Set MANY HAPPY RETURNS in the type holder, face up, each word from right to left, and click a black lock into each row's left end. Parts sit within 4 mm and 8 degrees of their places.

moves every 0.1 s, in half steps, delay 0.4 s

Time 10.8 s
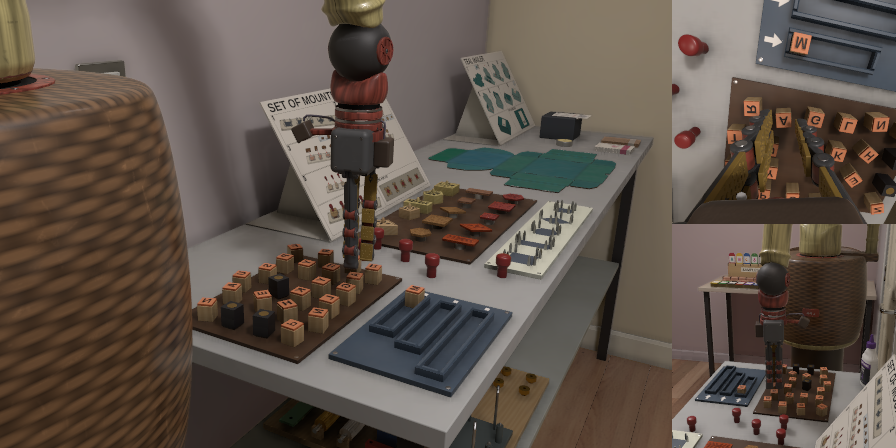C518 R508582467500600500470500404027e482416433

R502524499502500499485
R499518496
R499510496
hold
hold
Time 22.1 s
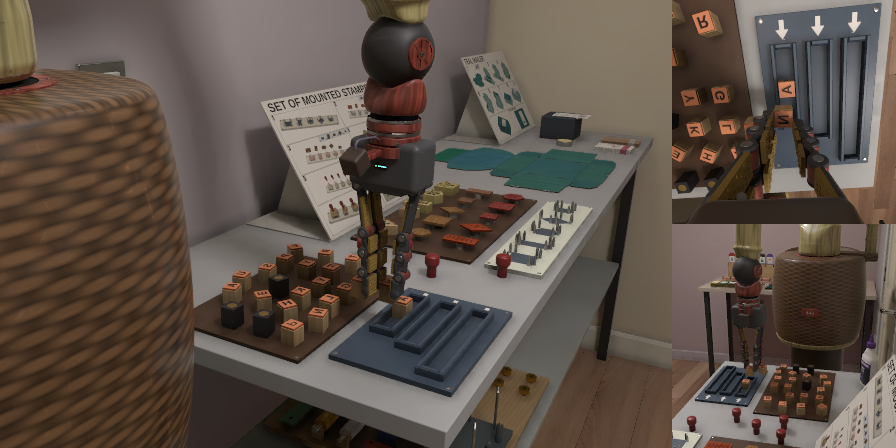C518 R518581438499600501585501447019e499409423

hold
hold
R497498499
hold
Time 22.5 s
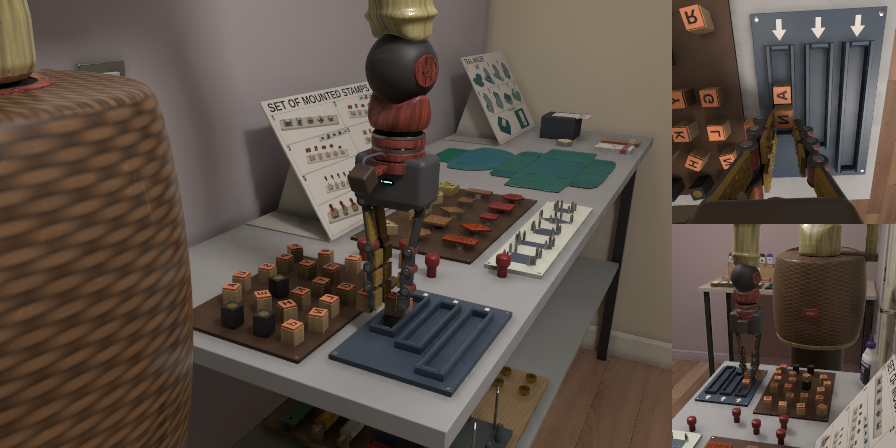C518 R519585438500600500586500449019e502413424

R496498499
hold
hold
hold
R500502500
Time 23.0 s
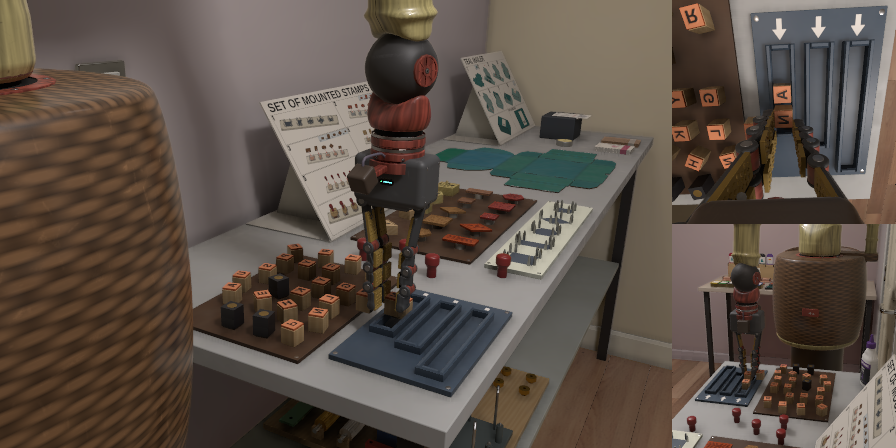C518 R518585438500600500586500449019e502413424

R501506502
R501510502
R501510504
R506508513
R512504523
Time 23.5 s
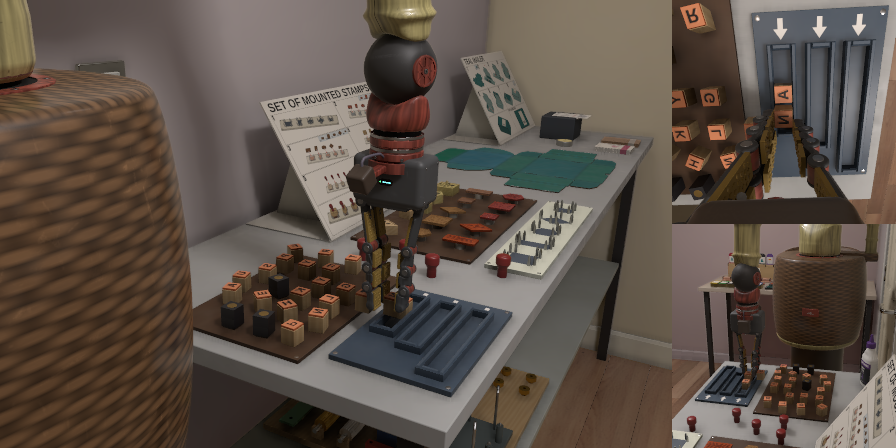C518 R518585438500600500586500449019e502413424

R512500521
R506500513
hold
hold
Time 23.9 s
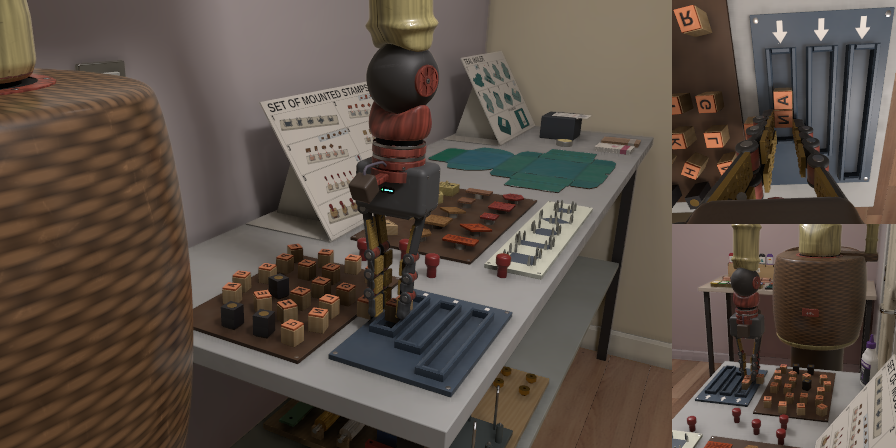C518 R519588440500600500586500449019e503416425

hold
hold
hold
hold
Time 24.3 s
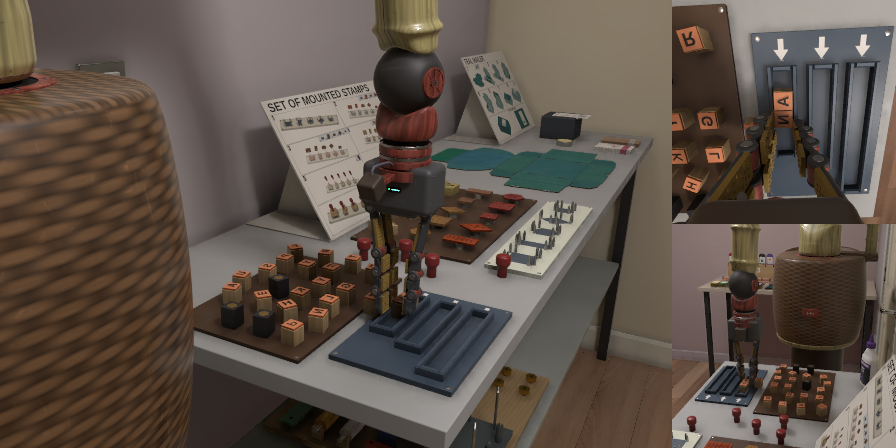C518 R521589443500600500586500449019e502417427

R499496498
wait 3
R497498499500500500510
R497498499500500500507
hold
hold
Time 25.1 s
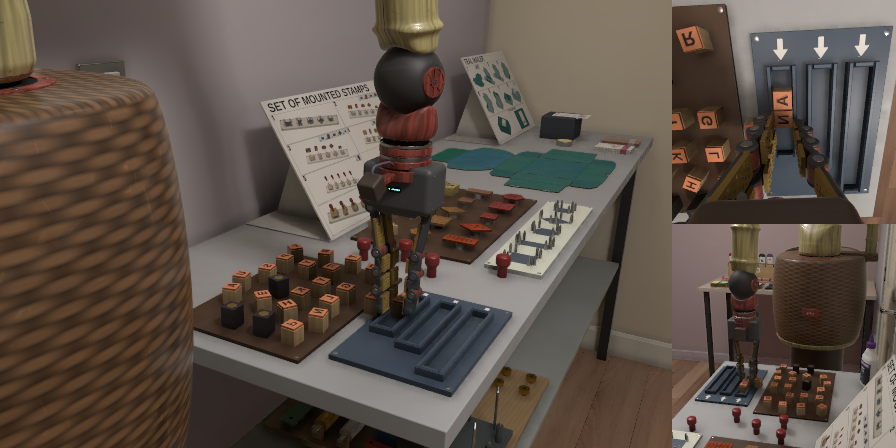C518 R521589443500600500586500449019e502417426

hold
hold
R499486498
R499466498
R489456510
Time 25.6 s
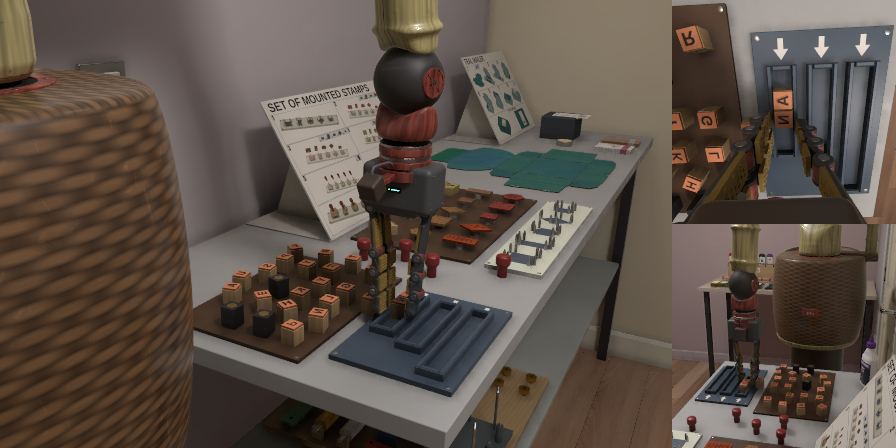C518 R521589443500600500586500449026e502417427

R468460530
R444474551500498500500
R427482572
R416488582
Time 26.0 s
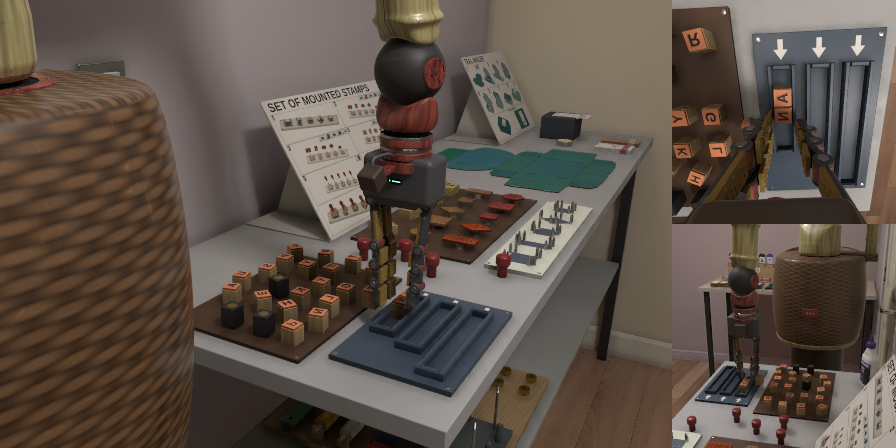C518 R521585443500600500586500449026e502415426

R413492585
R416496582
R422500575502498499500
R438504559
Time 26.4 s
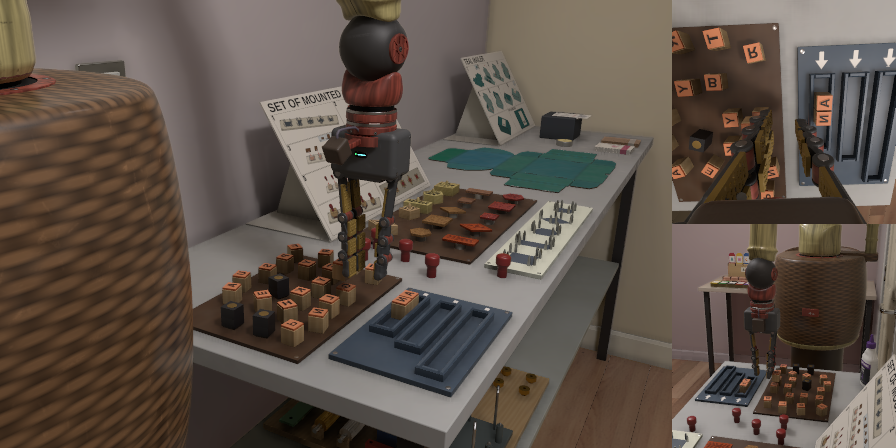C518 R509580455500600500586500449026e492410432

R457508540
R477508520
hold
hold
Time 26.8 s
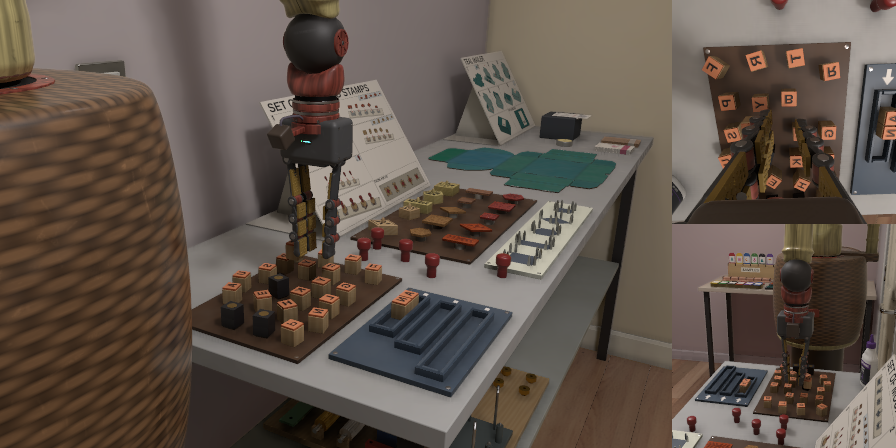C518 R492580472501600500587499450026e477410443

R501496497
hold
hold
hold
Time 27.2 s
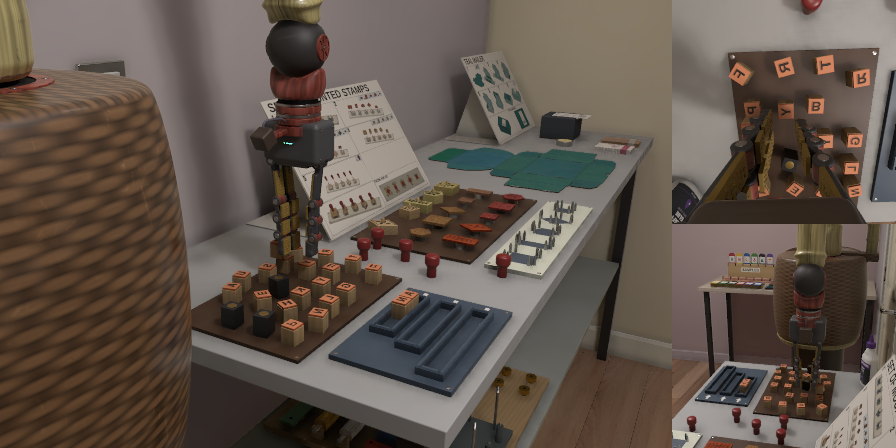C518 R488582477501600501587500450026e472412447

hold
R502510495
R504522494
R502528495
